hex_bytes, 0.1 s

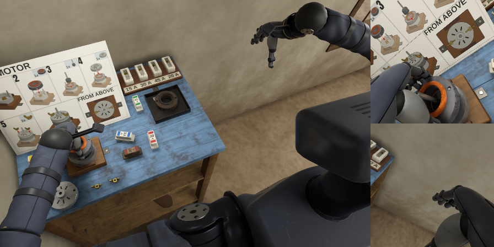R 278 573 650, 0 100 0, -32 0 95, 96, tips 15 -12 123, 21 106 124, 4 106 125, -13 107 122, -28 104 102. L -325 740 379, -1 100 -2, 45 -1 -89, 81, tips 16 -1 125, 21 -97 126, 4 -97 126, -13 -94 121, -28 -94 108. Base. Camera 844, 3 84 54, 100 -3 0

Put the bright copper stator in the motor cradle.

8008008008008008000008008008008008008008008008008008008008008008008027FE81E8008008004EC800800800800800800800800800800800800800800800800800800
